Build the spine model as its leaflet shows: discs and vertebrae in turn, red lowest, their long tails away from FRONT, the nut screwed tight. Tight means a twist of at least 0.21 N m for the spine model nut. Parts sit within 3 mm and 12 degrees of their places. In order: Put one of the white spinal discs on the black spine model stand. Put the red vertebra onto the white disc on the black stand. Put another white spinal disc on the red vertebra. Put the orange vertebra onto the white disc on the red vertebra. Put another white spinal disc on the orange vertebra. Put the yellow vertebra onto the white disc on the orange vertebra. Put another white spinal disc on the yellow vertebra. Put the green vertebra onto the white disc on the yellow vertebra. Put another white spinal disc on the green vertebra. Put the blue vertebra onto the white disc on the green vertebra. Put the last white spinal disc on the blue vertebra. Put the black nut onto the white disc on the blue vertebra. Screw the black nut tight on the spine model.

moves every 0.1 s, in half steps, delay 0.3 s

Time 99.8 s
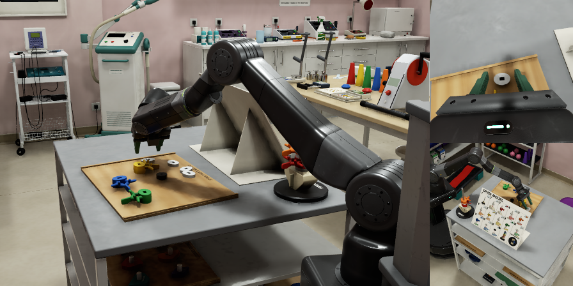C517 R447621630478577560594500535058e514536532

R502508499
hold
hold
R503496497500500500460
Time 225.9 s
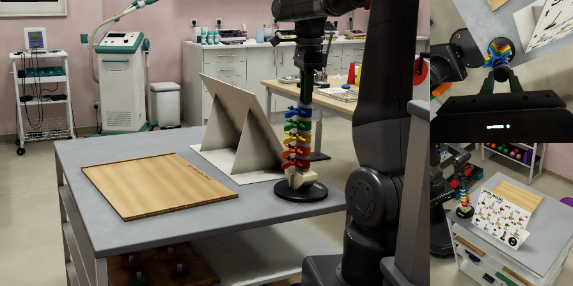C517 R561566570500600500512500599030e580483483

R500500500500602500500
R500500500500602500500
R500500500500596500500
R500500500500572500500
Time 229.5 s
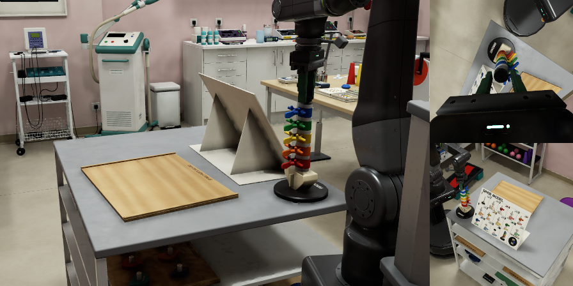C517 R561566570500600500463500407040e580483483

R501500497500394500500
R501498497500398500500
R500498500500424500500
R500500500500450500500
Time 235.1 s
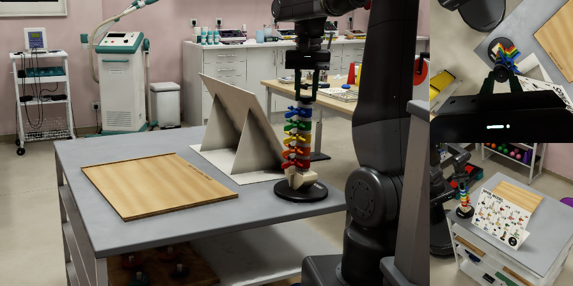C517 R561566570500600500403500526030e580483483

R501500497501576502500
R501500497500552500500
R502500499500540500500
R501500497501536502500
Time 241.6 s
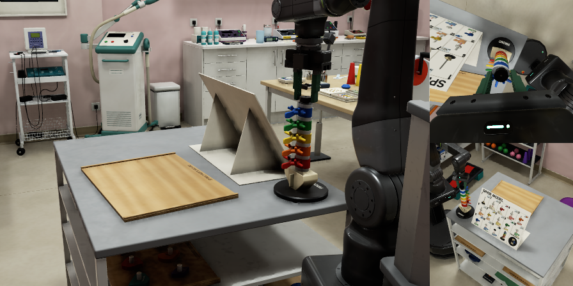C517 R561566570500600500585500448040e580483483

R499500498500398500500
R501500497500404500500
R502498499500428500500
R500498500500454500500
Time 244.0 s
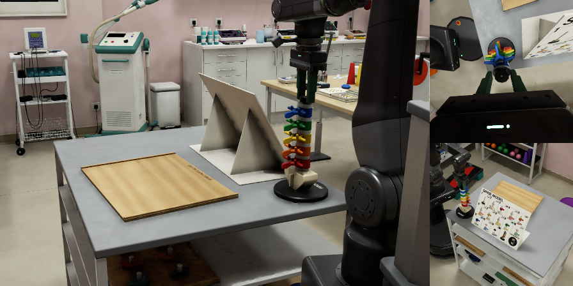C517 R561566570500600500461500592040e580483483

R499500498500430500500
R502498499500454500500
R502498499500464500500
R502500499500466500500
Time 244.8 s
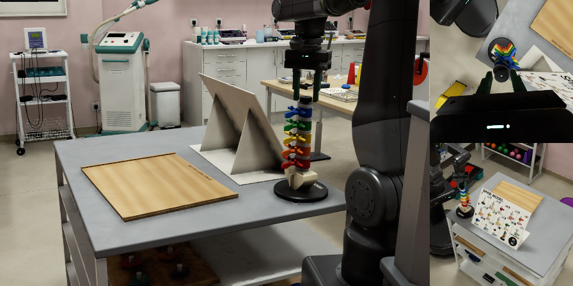C517 R561566570500600500407500538040e580483483

R502498499500458500500
hold
hold
R499500498501502502460
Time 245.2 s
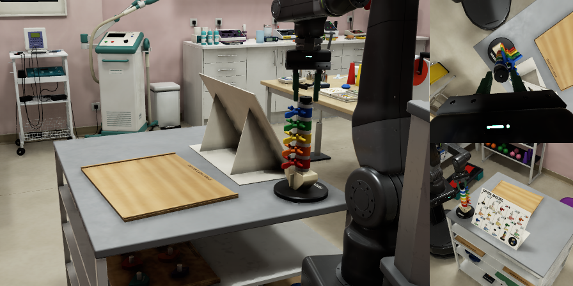C517 R561566570500600500400500501040e580483483

hold
R502500499500500500500
hold
hold
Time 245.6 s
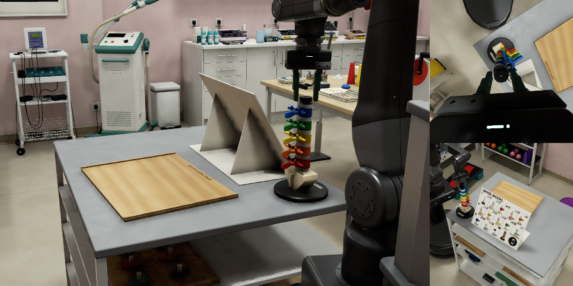C517 R561566570500600500400500501040e580483483

hold
R499498498500506500500
R499498498500532500500
R499498498500562500500
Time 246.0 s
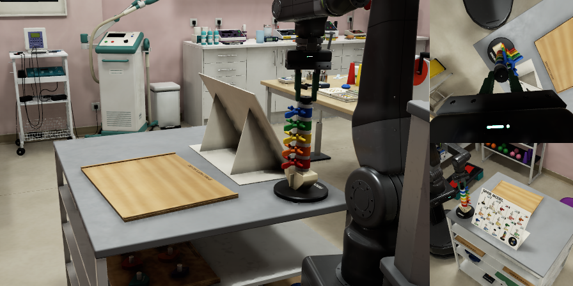C517 R561566570500600500400500501031e580483483

R501498497500584500500
R501498497500594500500
R501498497500598500500
R501498497500600500500
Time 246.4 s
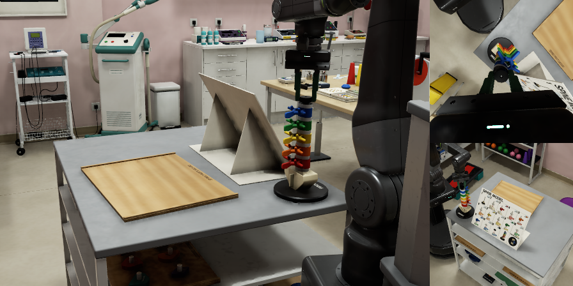C517 R561566570500600500409500542031e580483483

R501498497500600500500
R501498497500600500500
R501498497500602500500
R501498497500596500500
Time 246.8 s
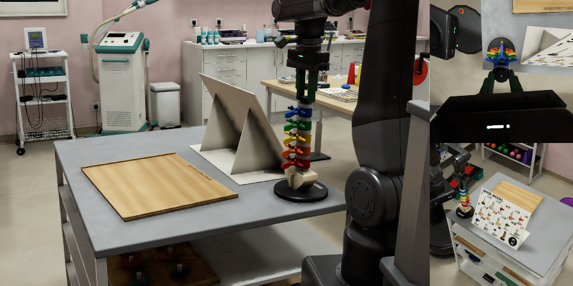C517 R561566570500600500463500593031e580483483

R501498497500572500500
R501498497500546500500
R501498497500536500500
R501498497500534500500
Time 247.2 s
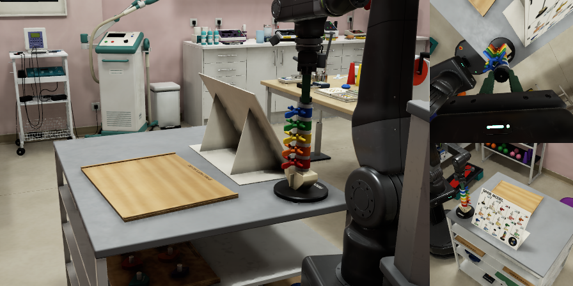C517 R561566570500600500530500595031e580483483

R501498497500532500500
R501498497500536500500
R501498497500562500500
R501498497500582500500
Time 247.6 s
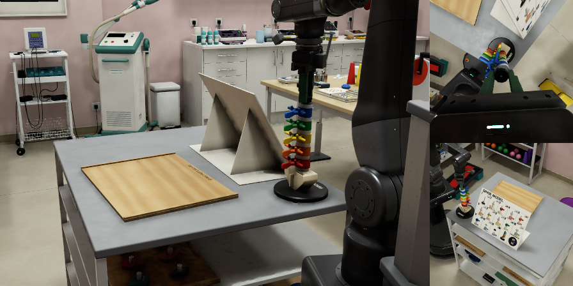C517 R561566570500600500554500584031e580483483

R501498497500570500500
R500498496500546500500
R500498496500534500500
R500498496500534500500
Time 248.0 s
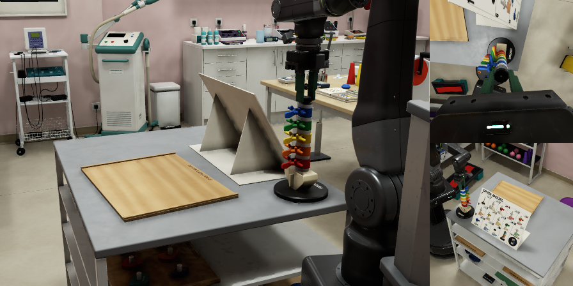C517 R561566570500600500588500547031e580483483

R501498497500534500500
R501498497500538500500
R500498496500560500500
R500498496500586500500
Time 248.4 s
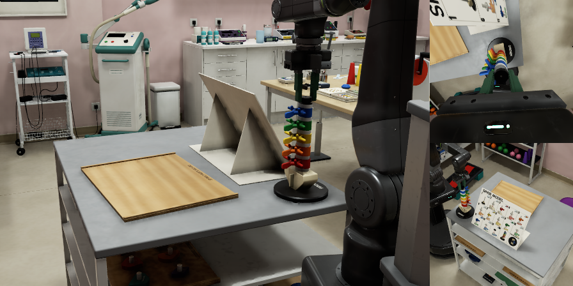C517 R561566570500600500598500522031e580483483

R500498496500598500500
R500498496500600500500
R500498496500600500500
R499498496500600500500
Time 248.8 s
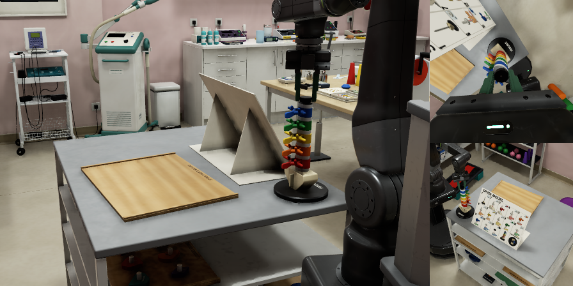C517 R561566570500600500593500464031e580483483

R499498496500600500500
R499498498500598500500
R499498498500590500500
R499498498500576500514
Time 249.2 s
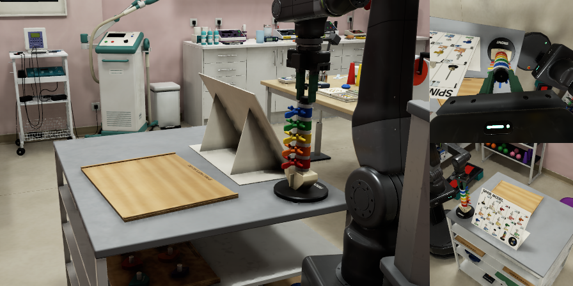C517 R561566570500600500542500409031e580483483

R499498498500544500509
hold
hold
hold
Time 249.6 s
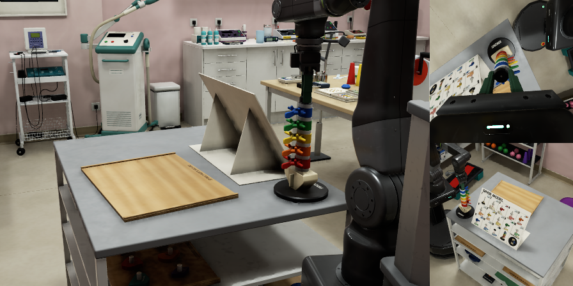C517 R561566570500600500489500401031e580483483

hold
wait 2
R501498497500480500500
R501498497500458500500
R500500500500444500500
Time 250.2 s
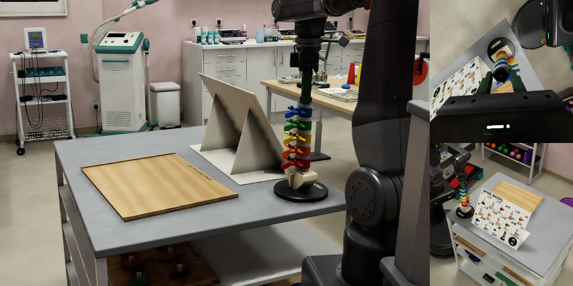C517 R561566570500600500489500401040e580483483

R500500500500438500500
R500500500500442500500
R501498497500452500500
R501498497500472500500
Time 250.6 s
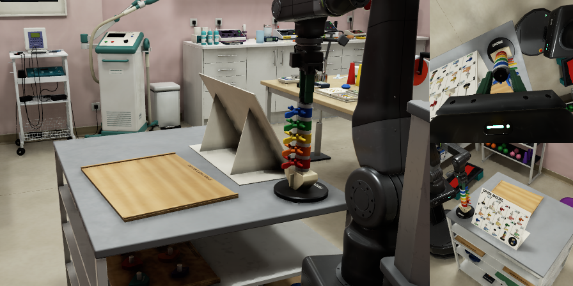C517 R561566570500600500522500402040e580483483

hold
R500500500
R500500500500500500460
hold
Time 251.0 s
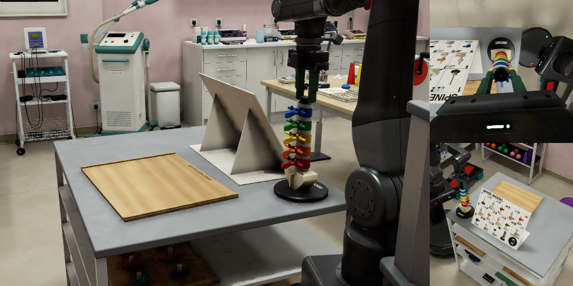C517 R561566570500600500549500413040e580483483

hold
hold
hold
hold
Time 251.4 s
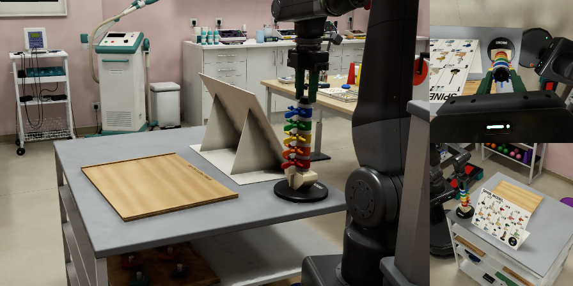C517 R561566570500600500549500413040e580483483

hold
hold
R501500497500530500500
R501500497500560500500
R501500497500578500500
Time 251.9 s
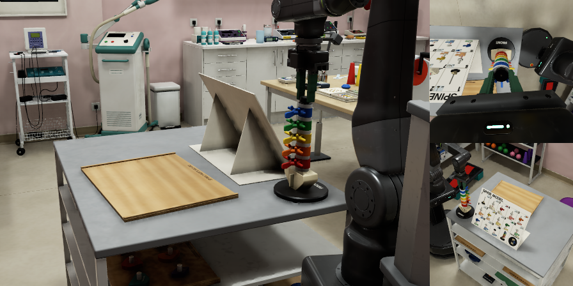C517 R561566570500600500549500413030e580483483

R501500497500586500500
R501500497500584500500
R501500497500576500500
R501500497500566500500
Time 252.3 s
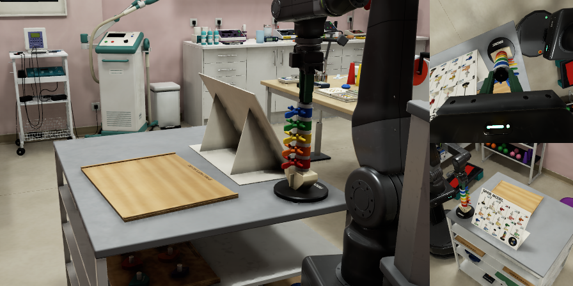C517 R561566570500600500497500400030e580483483

R501500497500558500500
R501500497500540500500
R501500497500522500500
R501500497500516500500
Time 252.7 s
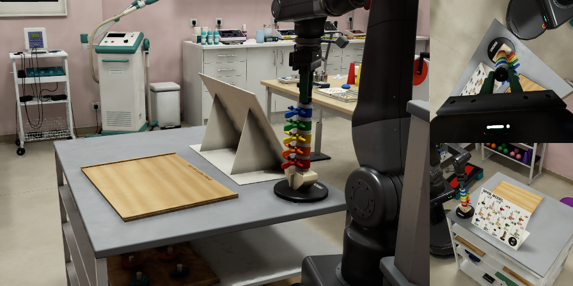C517 R561566570500600500449500414030e580483483

R501500497500516500500
R501500497500514500500
R501500497500514500500
R501500497500512500500
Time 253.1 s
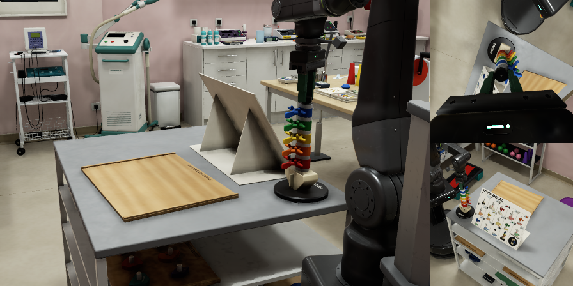C517 R561566570500600500438500421030e580483483

R501500497500510500500
R501500497500510500500
R501500497500510500500
R501500497500508500500
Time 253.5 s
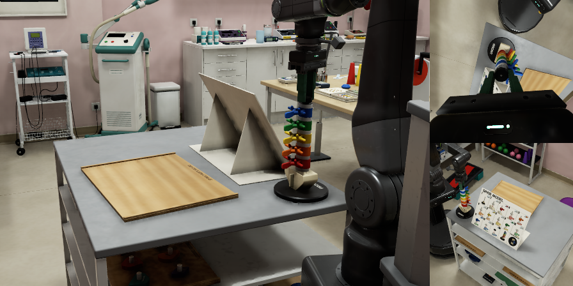C517 R561566570500600500433500426030e580483483

R501500497500508500500
hold
hold
R501500497500504500516
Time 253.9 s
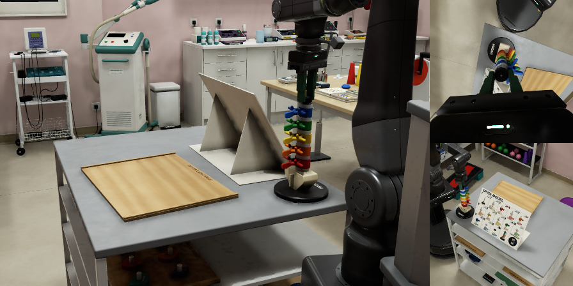C517 R561566570500600500430500429030e580483483

hold
hold
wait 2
R499498498
hold
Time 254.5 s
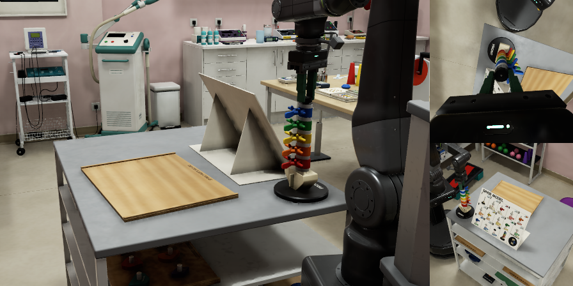C517 R561566570500600500429500429046e580483483

hold
hold
R502488499
R502474495
R503454486
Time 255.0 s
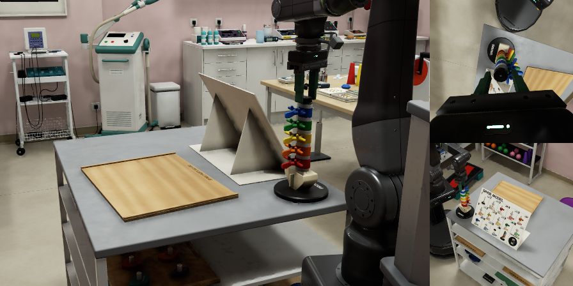C517 R561566570500600500428500430046e580483483

R507438474
R510436458
R513444444
R517456436
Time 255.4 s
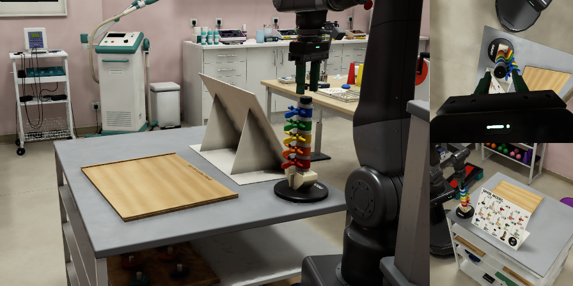C517 R562556567500600500428500430046e582483478

R516468434
R512480446
R509488462
R505494479
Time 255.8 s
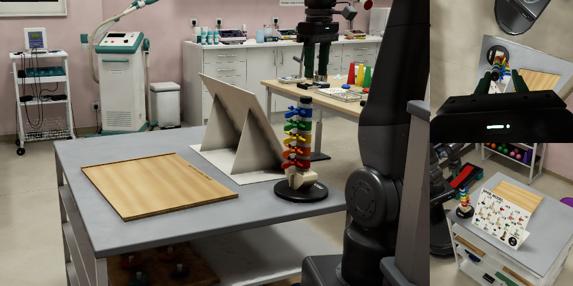C517 R565546554500600500429500430046e588483464

R503496490
hold
hold
R500500500
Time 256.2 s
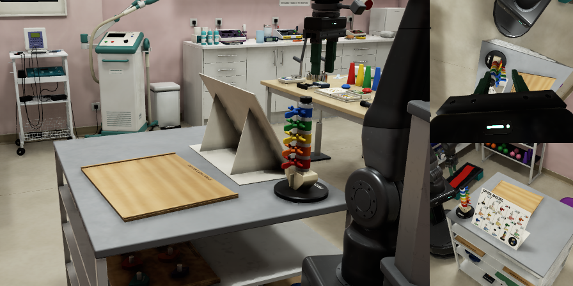C517 R566544548500600500429500430046e591484459

hold
hold
hold
hold
